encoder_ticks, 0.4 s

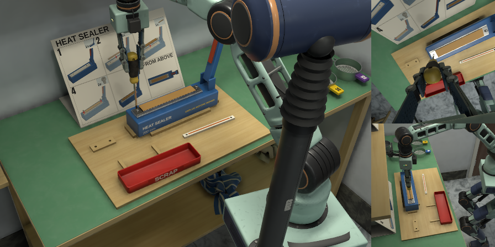R joints -25 39 4 57 -3 85 24, 565 275 1027, -1 -1 -100, 8 -100 1, 31. Torso joints 274. Camera -561 508 1806, 70 -25 -66, -32 -95 2
1764,2489,2098,2697,2015,3011,2322,31,274

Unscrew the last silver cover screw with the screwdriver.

1718,2483,2002,2704,2075,3007,2920,0,273
